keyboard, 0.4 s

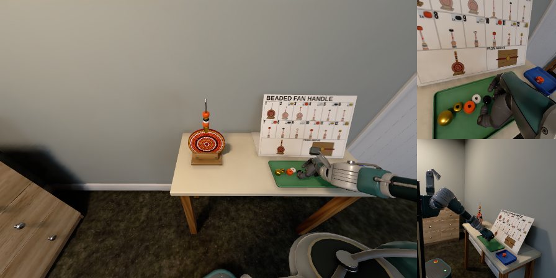R 404 529 373, -32 90 28, 68 1 73, 21, tips 16 22 106, 17 72 108, 6 43 74, -10 40 66, -22 39 60. Base. Head -25 42. Camera 554, 0 67 74, 100 0 0

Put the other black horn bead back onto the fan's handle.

> f1 w1
